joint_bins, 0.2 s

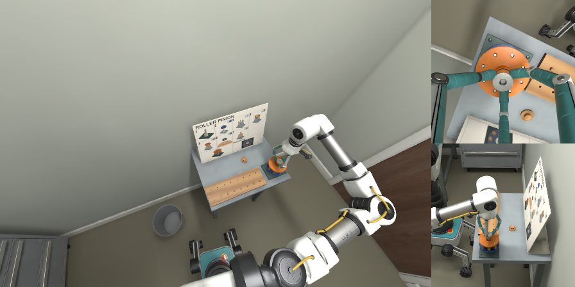R joints 96 82 -70 99 -88 107 106, 472 -450 915, -1 0 -100, -3 100 0, 23, tips 0 -18 198, 16 8 199, -16 11 199. Torso joints 218. Base. Camera 194 -28 1723, 50 -12 -86, -24 -97 -1

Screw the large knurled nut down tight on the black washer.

127 128 129 129 127 127 153 35 128 128 128 128 128 128 128 128 128 128 128 128 128
